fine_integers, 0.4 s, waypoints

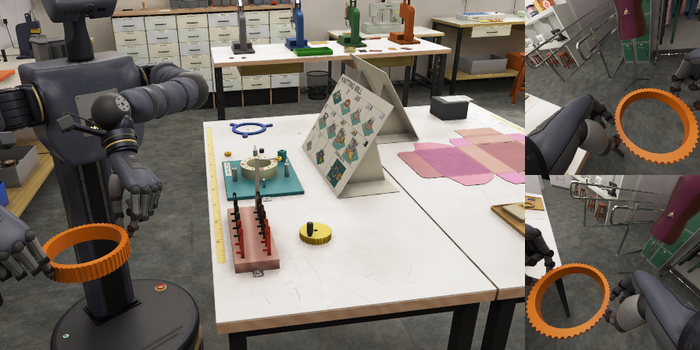R 666 -360 203, -4 34 -94, 99 11 0, 7, tips 13 31 123, 16 63 125, 6 44 72, -9 41 64, -21 39 59. L 645 -208 202, 5 -33 -94, -99 -16 0, 8, tips 12 -31 124, 15 -64 125, 7 -44 73, -9 -40 64, -21 -40 58. Base. Camera 1362 -501 629, -68 60 -41, 67 74 -3
66585,-35978,20283,-19067,-21381,-3292,718,1271,3113,12349,1550,6282,12543,649,4381,7236,-948,4072,6426,-2117,3920,5863,64492,-20794,20214,22029,-18755,3848,774,1225,-3081,12426,1527,-6350,12503,661,-4359,7265,-950,-3997,6440,-2110,-3965,5850,0,0,0

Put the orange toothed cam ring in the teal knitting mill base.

66649,-35620,20399,-19037,-21395,-3304,836,1498,3057,12410,1563,6333,12556,646,4389,7202,-952,4087,6363,-2095,3921,5878,64379,-20833,20323,21978,-18751,3877,774,1473,-3061,12448,1563,-6253,12497,649,-4378,7211,-955,-3991,6430,-2072,-3968,5820,0,-1,2204
